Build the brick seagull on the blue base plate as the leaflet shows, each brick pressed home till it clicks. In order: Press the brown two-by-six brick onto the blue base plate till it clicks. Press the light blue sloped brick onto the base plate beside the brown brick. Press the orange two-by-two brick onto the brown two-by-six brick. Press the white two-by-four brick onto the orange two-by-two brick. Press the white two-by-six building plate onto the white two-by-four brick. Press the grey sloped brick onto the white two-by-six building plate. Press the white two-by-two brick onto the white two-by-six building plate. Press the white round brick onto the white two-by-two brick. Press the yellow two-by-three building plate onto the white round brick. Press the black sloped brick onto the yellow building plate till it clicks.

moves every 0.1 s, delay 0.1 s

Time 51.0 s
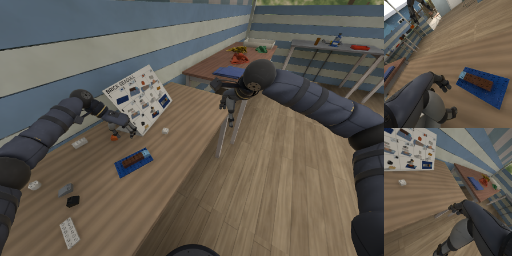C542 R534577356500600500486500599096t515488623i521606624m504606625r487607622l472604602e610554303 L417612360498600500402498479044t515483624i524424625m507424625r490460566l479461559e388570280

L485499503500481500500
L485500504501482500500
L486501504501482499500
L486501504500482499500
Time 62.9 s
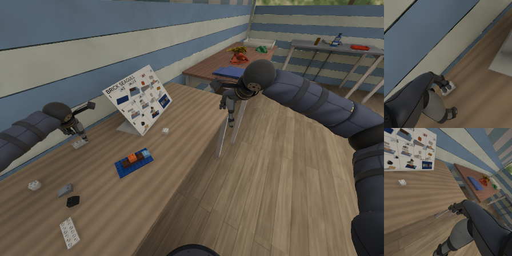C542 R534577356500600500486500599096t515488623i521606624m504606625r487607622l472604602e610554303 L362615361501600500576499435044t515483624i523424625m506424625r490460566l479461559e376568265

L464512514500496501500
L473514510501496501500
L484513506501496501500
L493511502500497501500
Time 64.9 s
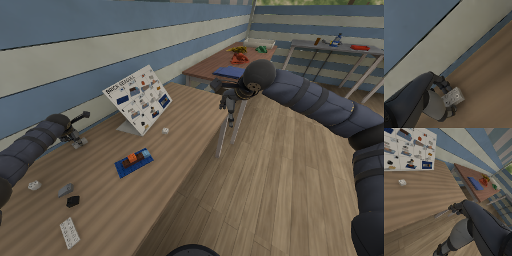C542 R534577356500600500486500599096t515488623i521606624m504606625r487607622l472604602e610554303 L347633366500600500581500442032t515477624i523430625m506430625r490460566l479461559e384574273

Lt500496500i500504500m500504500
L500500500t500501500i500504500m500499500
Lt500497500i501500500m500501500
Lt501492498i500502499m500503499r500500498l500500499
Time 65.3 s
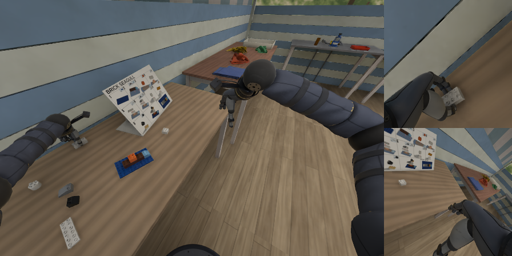C542 R534577356500600500486500599096t515488623i521606624m504606625r487607622l472604602e610554303 L346633366500600500581500442030t515477625i524433625m506431625r490460566l479461559e384574273

L500496500500502500500t501486497i499504499m500506498r500500497l500500497
L501491499500503500500l501500497
L504485498500503500500t501488497i499506499m500507498r500500497e492492492
L510480496500504500500i500507498r500500497l501499498e489491489
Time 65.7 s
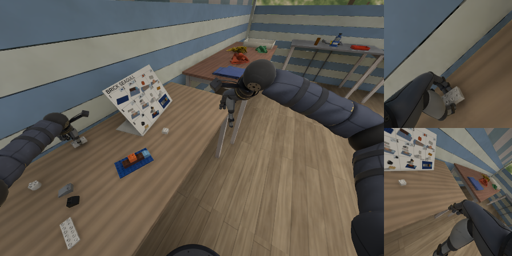C542 R534577356500600500486500599096t515488623i521606624m504606625r487607622l472604602e610554303 L347629366500600500579500439027t515474624i523432625m506432625r490460563l479461556e382572272

L521477492500504500500l500500498e486492484
L533478489500503500500r500500497l500500498e486493482
L540481486500503500500l500500498
L544483485500503500500i499505499r500500497l500499498
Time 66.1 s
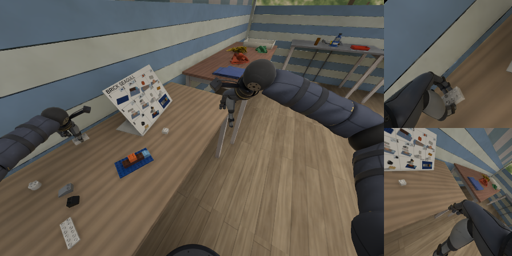C542 R534577356500600500486500599096t515488623i521606624m504606625r487607622l472604602e610554303 L360620362499600500576501435027t515475624i524433625m507433625r491460559l479460554e376570264

L546486484500504499500
L547488484500504499500
L547490484499503499500i499506499r499499499l500499498
L547491484499503500500e499497500
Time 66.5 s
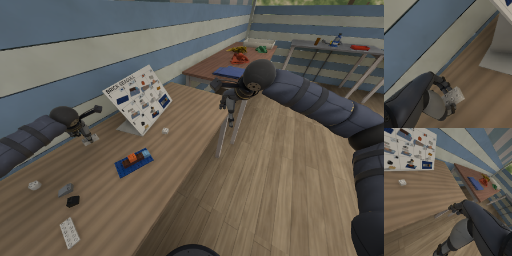C542 R534577356500600500486500599096t515488623i521606624m504606625r487607622l472604602e610554303 L383614354500600500572500431027t516475624i524432625m507433625r490459557l479459552e374569260

L547492484499504500500
L547493484500504499500r500499499
L548495484500503499500
L548496484499503500500
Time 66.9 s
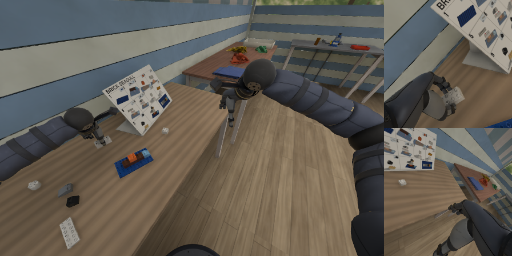C542 R534577356500600500486500599096t515488623i521606624m504606625r487607622l472604602e610554303 L402611348500600501569501427027t516475624i524433625m507433625r490458556l478459551e375569262

L548498484499504500500r500498499
L547501484499504500500e510504514
L543506485500503499500e511505514
L537510488500503499500
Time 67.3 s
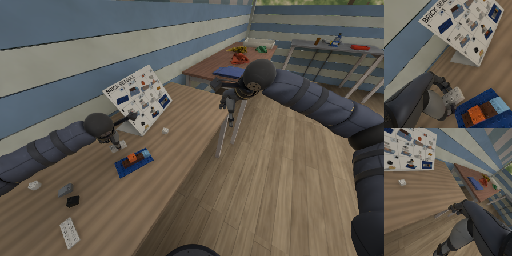C542 R534577356500600500486500599096t515488623i521606624m504606625r487607622l472604602e609554303 L422612342500600501565501424027t516475624i524433625m507433625r490457556l478459551e379572267

L526514491499504500500
L515516495499504500500
L506513498
L501509499
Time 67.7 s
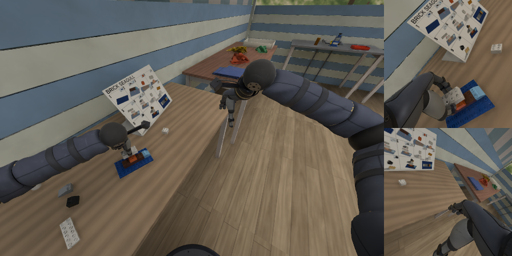C542 R534577356500600500486500599096t515488623i521606624m504606625r487607622l472604602e610554303 L430618339500600500561500421027t516475624i524433625m507433625r490457556l478459551e382575269

hold
L499501500
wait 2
L500501500
L501501499500499500500
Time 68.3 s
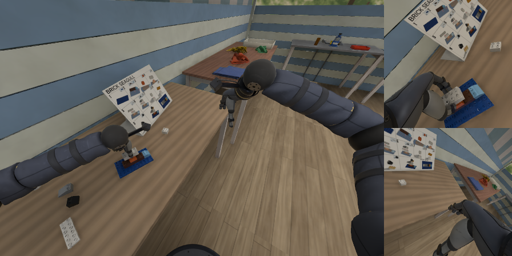C542 R534577356500600500486500599096t515488623i521606624m504606625r487607622l472604602e610554303 L430619339500600500561500421027t516475624i524433625m507433625r490457556l478459551e381576269

L501502499
L500503500
L500504500
L500503500
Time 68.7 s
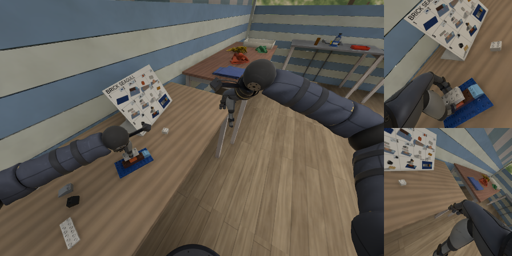C542 R534577356500600500486500599096t515488623i521606624m504606625r487607622l472604602e610554303 L430620339500600500562500421027t516475624i524433625m507433625r490457556l478459551e382577269

L500502500
hold
hold
L500503499t501480494i499510497m499510496r500501501l500500501
L500506499t502471490i498515495m499514494
